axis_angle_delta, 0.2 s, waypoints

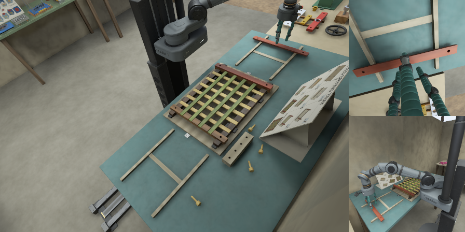R 461 487 52, -1 -1 -100, -88 -47 1, 56. Base. Camera 900 -693 869, -53 33 -78, 70 69 -18

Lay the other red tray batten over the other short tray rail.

position: 0.2 0.8 -1.7; rotation: 0.94 -0.34 0.07 0.8
